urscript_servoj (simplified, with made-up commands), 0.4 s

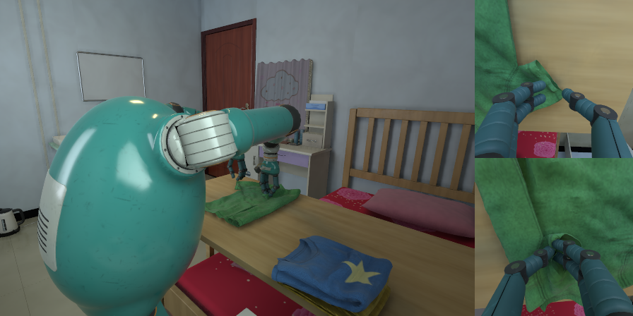R joints 109 19 -106 55 114 -67 -33, 557 17 854, 0 -1 -100, 6 100 -1, 0, tips 0 -7 147, 12 5 148, -12 5 148. L joints 94 55 -88 74 97 -74 -50, 573 243 871, 0 0 -100, -3 100 0, 24, tips 0 21 145, 12 -21 147, -12 -20 147. Torso joints 464. Base. Camera -276 -666 1273, 66 71 -24, 73 -68 1
right: servoj([1.8964, 0.3273, -1.8493, 0.9678, 1.9873, -1.1714, -0.5815])
right: rq_move(255)
right: set_thumb([0.000, -0.007, 0.147])
right: set_index([0.012, 0.005, 0.148])
right: set_middle([-0.012, 0.005, 0.148])
left: servoj([1.6376, 0.9574, -1.5326, 1.2922, 1.6958, -1.2982, -0.8772])
left: rq_move(206)
left: set_thumb([0.000, 0.021, 0.145])
left: set_index([0.012, -0.021, 0.147])
left: set_middle([-0.012, -0.020, 0.147])
set_torso([0.464])
set_base([0.000, 0.000, 0.0000])

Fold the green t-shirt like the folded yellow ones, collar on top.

right: servoj([1.9034, 0.3187, -1.8398, 0.9569, 1.9932, -1.1864, -0.5775])
right: set_thumb([0.000, 0.010, 0.138])
right: set_index([0.012, -0.009, 0.141])
right: set_middle([-0.012, -0.010, 0.142])
left: set_index([0.012, -0.020, 0.147])
left: set_middle([-0.012, -0.020, 0.146])
